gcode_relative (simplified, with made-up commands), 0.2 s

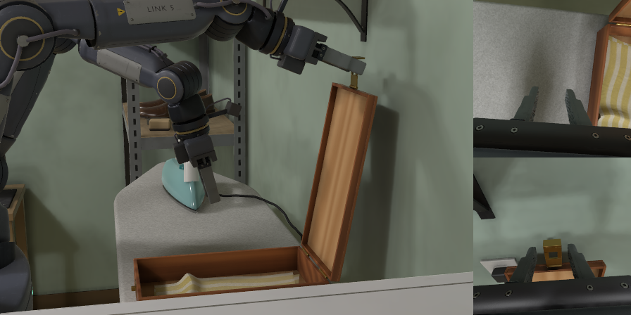R 729 -153 1269, 93 0 -38, 0 -100 1, 46. L 527 37 1011, 26 0 -97, 0 -100 0, 40. Base. Camera 333 -1200 1371, 19 96 -23, 98 -19 -1

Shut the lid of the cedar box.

T1 G91 G1 X5.4 Y0.1 Z-2.8
